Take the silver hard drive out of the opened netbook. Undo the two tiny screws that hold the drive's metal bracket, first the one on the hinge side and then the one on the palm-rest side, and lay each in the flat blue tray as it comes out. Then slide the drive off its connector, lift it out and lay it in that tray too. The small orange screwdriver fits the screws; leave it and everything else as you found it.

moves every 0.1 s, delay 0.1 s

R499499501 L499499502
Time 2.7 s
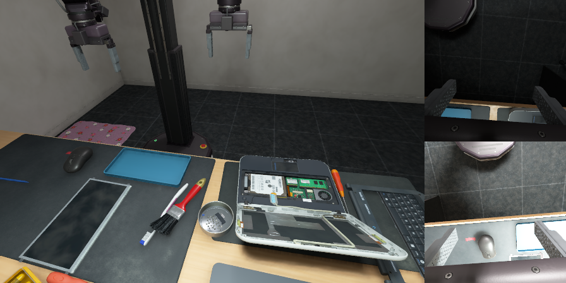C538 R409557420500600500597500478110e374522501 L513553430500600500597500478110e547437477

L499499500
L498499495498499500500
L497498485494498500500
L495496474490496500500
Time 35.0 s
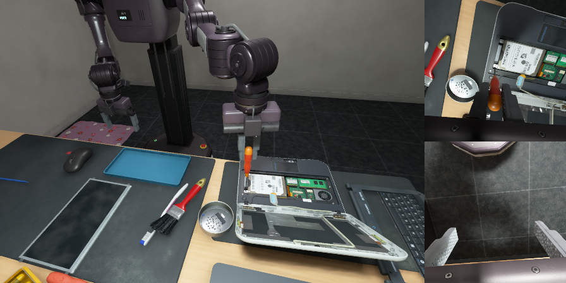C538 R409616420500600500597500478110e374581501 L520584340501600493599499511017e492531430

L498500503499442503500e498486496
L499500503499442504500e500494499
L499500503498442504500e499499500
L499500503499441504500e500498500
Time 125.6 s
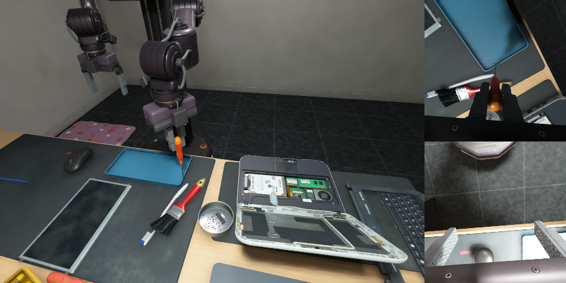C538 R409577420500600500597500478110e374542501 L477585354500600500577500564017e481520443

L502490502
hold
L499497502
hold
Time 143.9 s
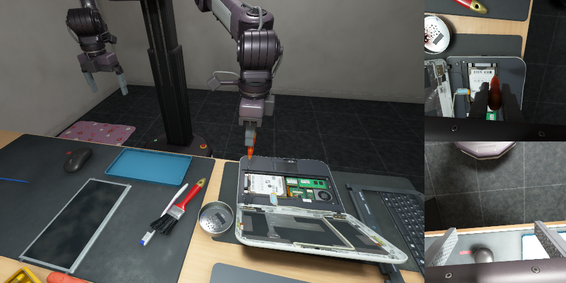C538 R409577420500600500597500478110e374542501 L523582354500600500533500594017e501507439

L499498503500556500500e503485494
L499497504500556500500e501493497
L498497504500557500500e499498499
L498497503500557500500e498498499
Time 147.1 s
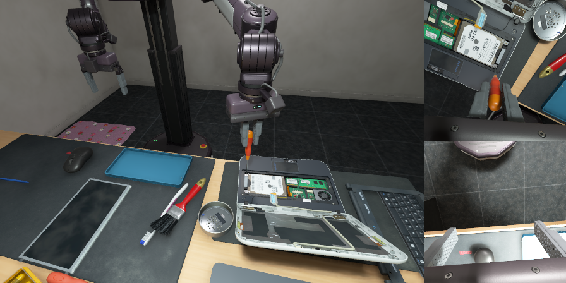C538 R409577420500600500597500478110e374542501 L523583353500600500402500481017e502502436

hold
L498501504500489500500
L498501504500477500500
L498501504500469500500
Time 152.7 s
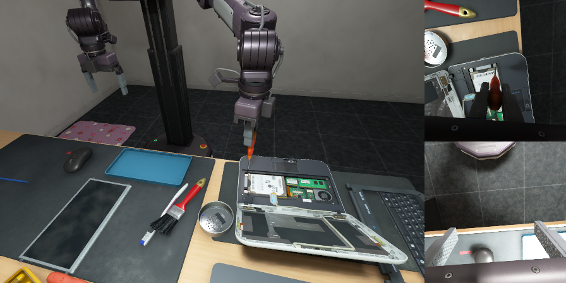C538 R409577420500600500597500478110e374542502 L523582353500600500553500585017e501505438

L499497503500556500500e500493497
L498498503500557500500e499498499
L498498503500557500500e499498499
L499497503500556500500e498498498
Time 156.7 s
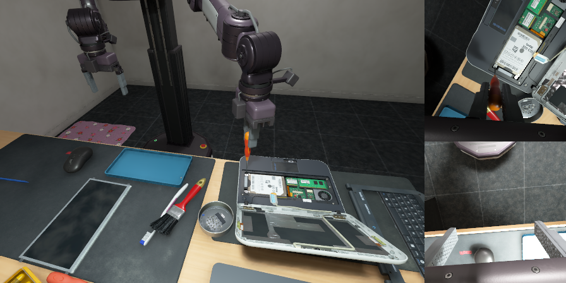C538 R409577420500600500597500478110e374542501 L523583353500600500536500407017e495508438

L498501503499444500500
L499501503500445500500e499485491
L499501503500446500500e501490494
L499501503500445500500e501496498
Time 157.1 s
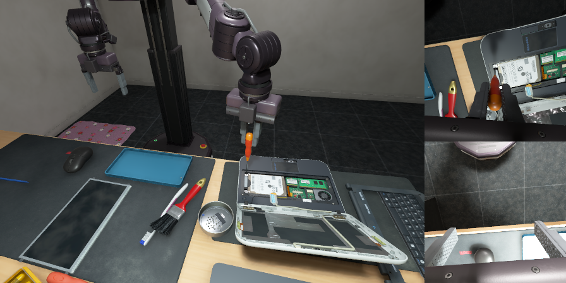C538 R409577420500600500597500478110e374542501 L523583353500600500593500464017e493504435

L499501504500445500500e500498500
L499501504499445500500e500498499
L499501504500445499500e500497499
L499501503500445499500e501498499
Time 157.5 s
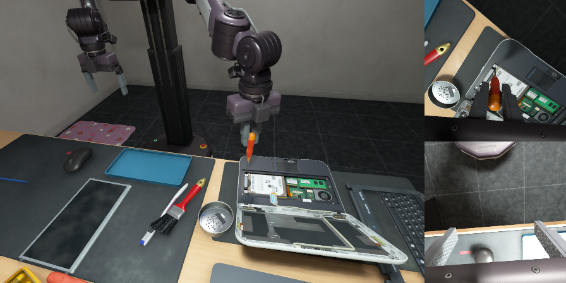C538 R409577420500600500597500478110e374542501 L523583353500600500590501544017e493503434

L499501503500444500500e501498500
L499501504500444500500e501498499
L499501504500445500500e500499500
L499501504500445500500e501499500
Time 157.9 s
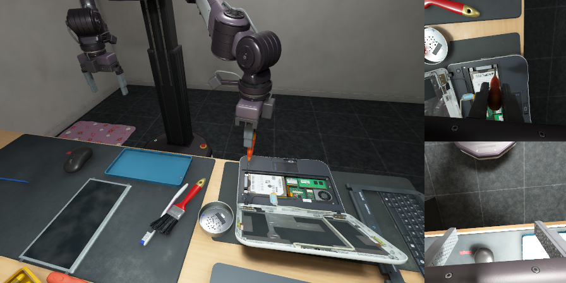C538 R409577420500600500597500478110e374542501 L522583353500600500528500596017e493503434

L499501504500445499500e501497498
L499501504500445499500e501498498
L499501504500445500500e501500500
L499501504500445500500e502498499
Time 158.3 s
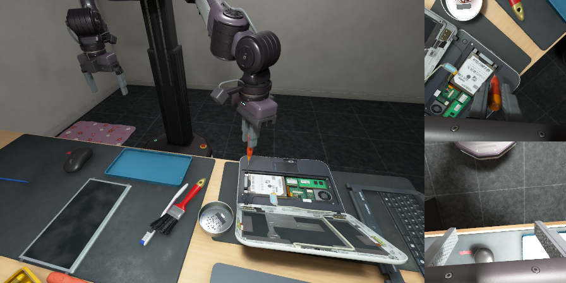C538 R409577420500600500597500478110e374542501 L522583353500600499448500586017e492503434

L499501503500445500500e502496499
L499501504500445500500e502499499
L499501504500445500500e502500500
L499501504501445500500e502496499
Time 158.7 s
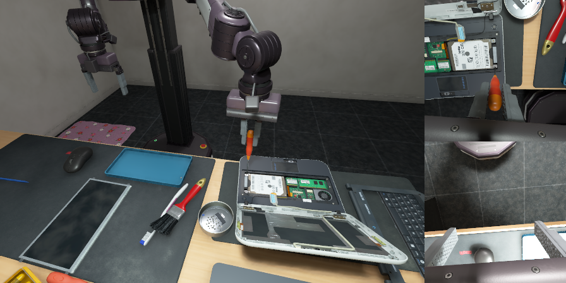C538 R409577420500600500597500478110e374542501 L523583353500600499402500520017e493503434

L499501504500449500500e502493497
L499501504500468500500e501495498
L498501504500488500500
hold
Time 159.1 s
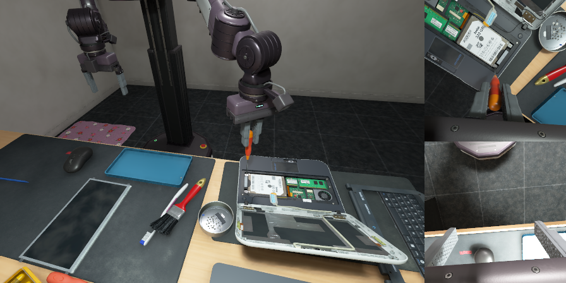C538 R409577420500600500597500478110e374542501 L523583353500600499407500462017e493502434

hold
hold
L498497504
L498494504500504500500
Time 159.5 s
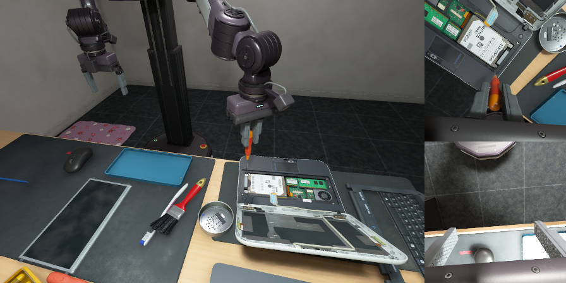C538 R409577420500600500597500478110e374542501 L523583353500600499408500462017e493502434

L498494503500524499500
L498496504500545499500
L498497504500555500500
L499497503500556500500
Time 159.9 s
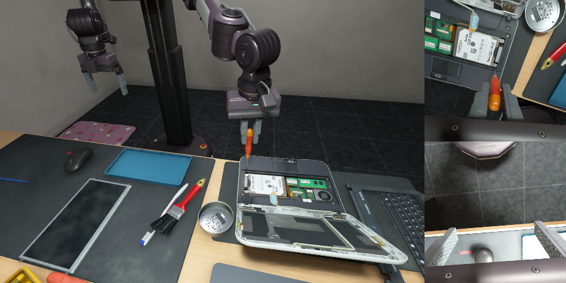C538 R409577420500600500597500478110e374542501 L522582353500600500400500507017e492507436

L499498503500556500500
L499499503500556500500
L500498503500556500500
L499498503500557500500e513492500
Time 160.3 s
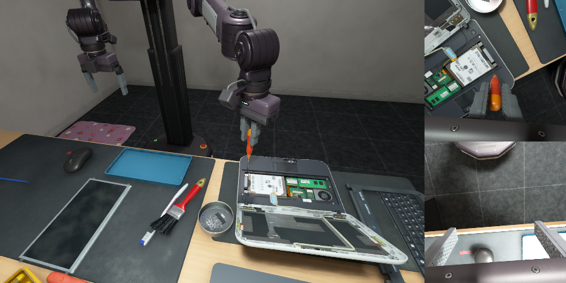C538 R409577420500600500597500478110e374542502 L522582353501600500441500580017e495512439

L498498503500557501500
L499498503500556501500
L499498503500555501500
L498498503500556500500
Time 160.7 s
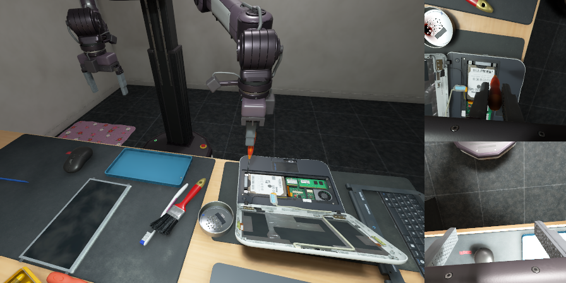C538 R409577420500600500597500478110e374542502 L523582354500600500523500597017e500508439

L499497503500556500500
L499497503500556500500e503486493
L499497503500556500500e500496498
L498498504500557500500e498500499
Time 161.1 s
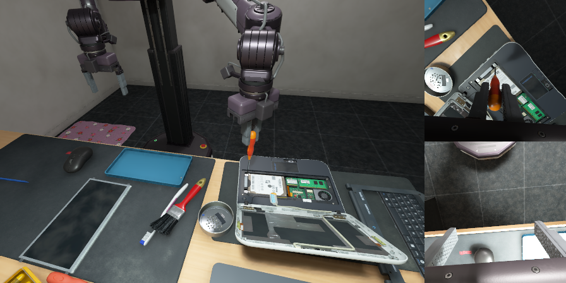C538 R409577420500600500597500478110e374542502 L523582353500600500589500546017e503502437

L498498503500557500500e498498499
L498498503500556499500e498498498
L498498503500556499500e499498499
L499498503500557500500e499497498
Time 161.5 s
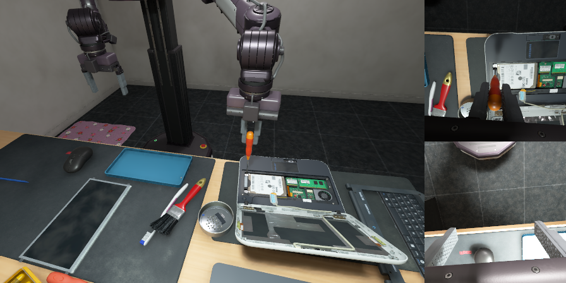C538 R409577420500600500597500478110e374542502 L523582353500600500593500463017e502502437

L499498503500557500500e499498499
L498497503499557500500e499499499
L498497503500557500500e499498500
L499498503500557499500e499496498
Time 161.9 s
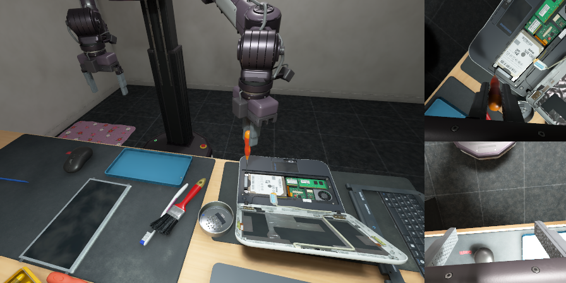C538 R409577420500600500597500478110e374542502 L523582353500600500531500405017e502502437

L498498503500557500500e498498498
L498498503500556500500e499498499
L497498503499557500500e499497497
L499497503499557500500e500496498
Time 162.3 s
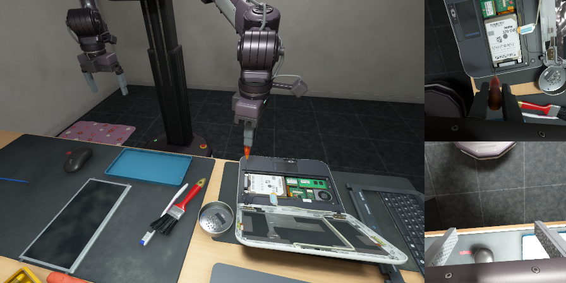C538 R409577420500600500597500478110e374542502 L523582353500600500448500414017e502502437

L499497504500557500500e499497498
L498498504500553500500e499495497
L497498503499533500500e500494497
hold
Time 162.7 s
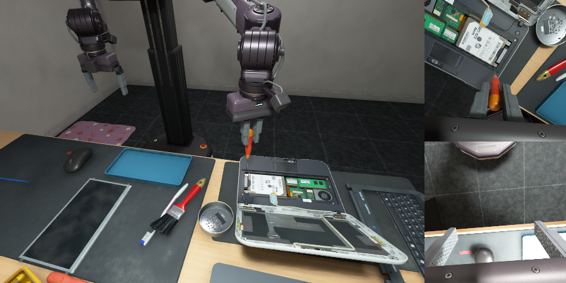C538 R409577420500600500597500478110e374542502 L523582353500600500403500477017e502501436

hold
L499499504500500500500
L499501503e497500499
L498502503e496503499
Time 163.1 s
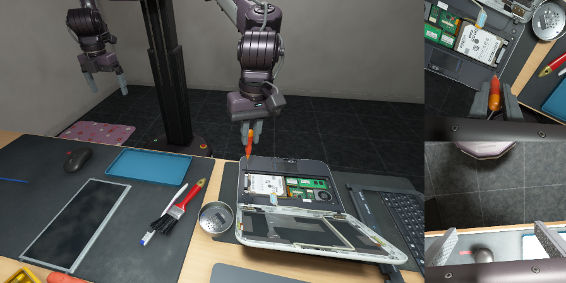C538 R409577420500600500597500478110e374542502 L523583353500600499402500481017e503501436

L497502504500498499500e496503499
L498501504500489499500e496503500
L499501504500478500500e496506501
L499501504500470500500
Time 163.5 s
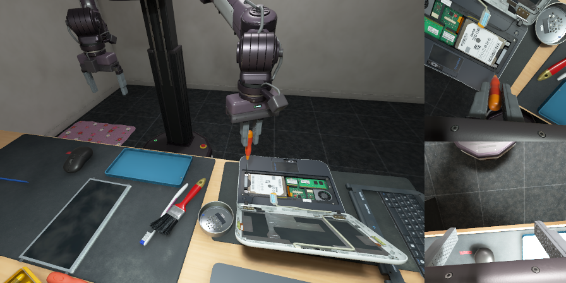C538 R409577420500600500597500478110e374542502 L523583353500600500405500470017e501502437

L498501504500465500500
L498501504500461500500
L498501504500458500500
L498501504500456500500
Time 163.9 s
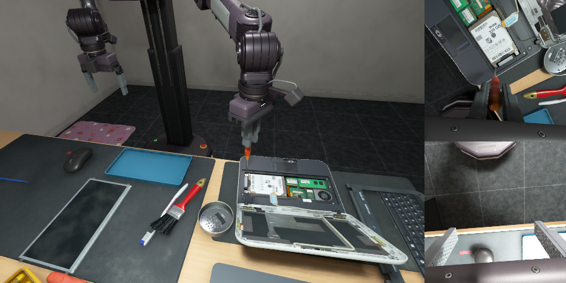C538 R409577420500600500597500478110e374542501 L523583353500600500434500425017e500507438

L498501504500455500500
L499501504500453500500
L499501503500450500500
L499501503500447500500
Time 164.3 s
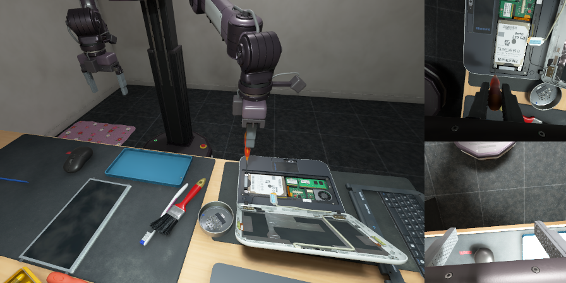C538 R409577420500600500597500478110e374542501 L523583353500600500497500400017e496510439

L499501503499445500500
L499501503499445500500
L498501503500445500500e496480488
L499501503500445500500e499483491
